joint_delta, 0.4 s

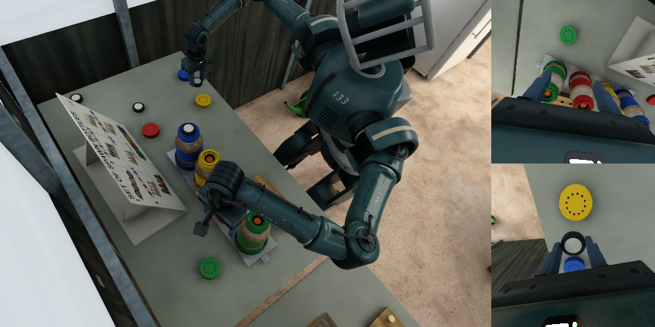R joints 107 69 -120 104 93 -76 94, 429 -372 70, -1 -1 -100, 88 48 -1, 43. L joints 99 47 -82 85 95 -106 -110, 508 276 241, 0 0 -100, 52 -86 0, 76. Torso joints 352. Base. Camera 616 550 996, -24 -47 -85, -95 28 12

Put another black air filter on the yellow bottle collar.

R532401551532553447621496 L499500500501500501500500 T501 B500500500
